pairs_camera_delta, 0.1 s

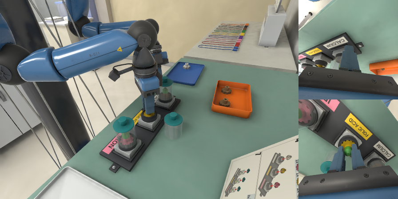R -3 25 524, 7 81 58, -33 -53 78, 20. L 45 -73 685, 19 97 16, 95 -22 20, 0. Base. Camera 403, -7 -81 -58

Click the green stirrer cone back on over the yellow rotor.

R: position x=+0 y=+3 z=+2 grip=-20 | L: position x=+0 y=+0 z=+0 grip=+1 | base forward=+0 left=+0 turn_left=+0.0
